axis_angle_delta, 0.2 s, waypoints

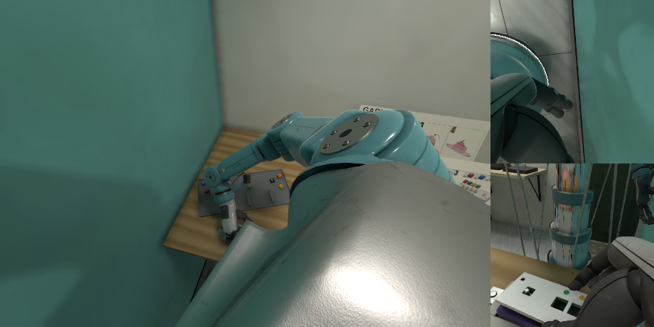R 219 -312 33, -58 -18 -79, -29 96 0, 28, tips 20 18 124, 14 76 125, 7 45 63. L 220 240 -21, 80 -56 -24, 21 -11 97, 96, tips 15 12 123, 21 -106 124, 4 -106 125. Base. Head -58 48. Camera 77 -67 695, 36 -57 -74, -85 -53 0

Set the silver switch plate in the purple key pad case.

right position: 0.0 0.1 0.2; rotation: 0.61 0.21 -0.77 0.1; gripper: 1.3; thumb: 0.0 1.9 -0.3; index: 0.2 -1.8 -0.3; middle: 0.0 0.0 0.0
left position: 0.0 0.0 0.0
base: 0.0 0.0 0.0
head: 0.2 0.0
